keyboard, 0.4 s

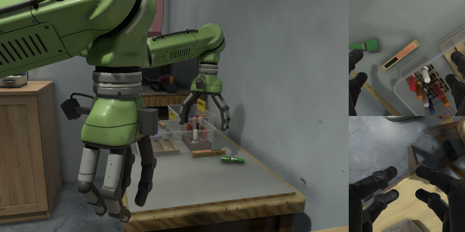R -71 203 337, -1 100 0, 38 0 92, 24, tips 18 -20 147, 18 20 147, -18 20 146, -18 -20 146. L 95 217 816, -5 100 -8, -91 -1 41, 118, tips 19 67 146, 18 -67 146, -18 -67 146, -18 67 147. Base. Camera 337, 0 23 97, 100 -1 0

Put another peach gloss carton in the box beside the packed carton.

L> d16 f10 s10 i4 q30 l1 x1
